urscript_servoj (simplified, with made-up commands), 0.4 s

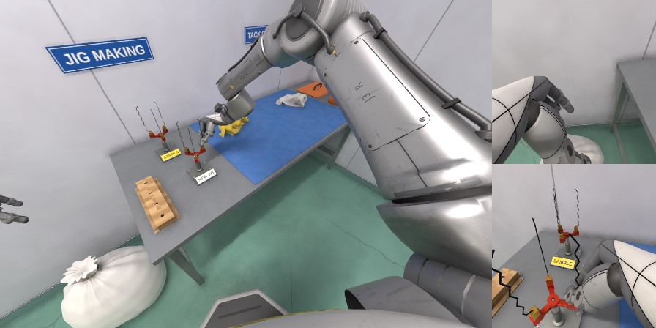R joints 117 23 -140 70 -138 -30 -42, 696 57 136, -32 50 -81, 86 50 -4, 0, tips 18 45 134, 18 54 135, 6 47 77, -11 43 69. L joints 58 121 -77 115 -94 35 -106, 465 526 163, 19 -35 -92, -69 -72 13, 49, tips 11 -6 134, 16 -96 136, 7 -47 80, -11 -43 71. Torso joints 652. Base. Camera 134 -13 553, 69 -14 -71, -20 -98 0
right: servoj([2.0405, 0.4070, -2.4372, 1.2180, -2.4086, -0.5255, -0.7303])
right: rq_move(255)
right: set_thumb([0.018, 0.045, 0.134])
right: set_index([0.018, 0.054, 0.135])
right: set_middle([0.006, 0.047, 0.077])
right: set_ring([-0.011, 0.043, 0.069])
left: servoj([1.0163, 2.1099, -1.3471, 2.0045, -1.6379, 0.6178, -1.8428])
left: rq_move(134)
left: set_thumb([0.011, -0.006, 0.134])
left: set_index([0.016, -0.096, 0.136])
left: set_middle([0.007, -0.047, 0.080])
left: set_ring([-0.011, -0.043, 0.071])
set_torso([0.652])
set_base([0.000, 0.000, 0.0000])

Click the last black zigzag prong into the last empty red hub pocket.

right: servoj([2.0076, 0.4074, -2.4297, 1.2077, -2.4107, -0.5187, -0.7517])
right: set_thumb([0.022, 0.080, 0.115])
right: set_index([0.026, 0.018, 0.114])
right: set_middle([0.006, 0.047, 0.073])
right: set_ring([-0.011, 0.044, 0.064])
left: servoj([1.0167, 2.1038, -1.3451, 2.0001, -1.6390, 0.6223, -1.8418])
left: set_index([0.016, -0.095, 0.136])
left: set_ring([-0.011, -0.043, 0.072])
set_base([0.000, 0.000, -0.0003])
